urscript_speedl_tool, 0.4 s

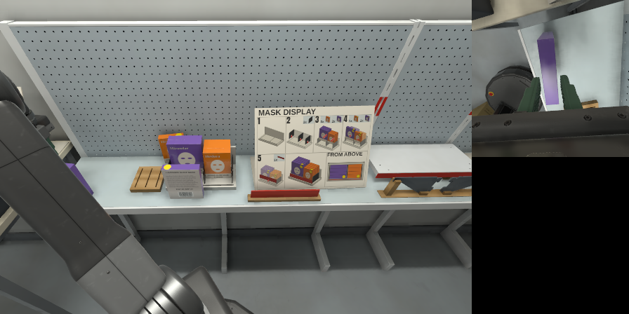R -585 471 514, 1 100 0, 13 0 99, 29. Base. Head -36 42. Camera 653, 0 67 74, 100 0 0

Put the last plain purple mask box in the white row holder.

speedl(in_tool([-0.001, -0.001, 0.061, 0.01, 0.02, -0.02]), a=5)
rq_move(147)
set_base([0.000, 0.000, 0.000])
set_head([0.00, 0.00])
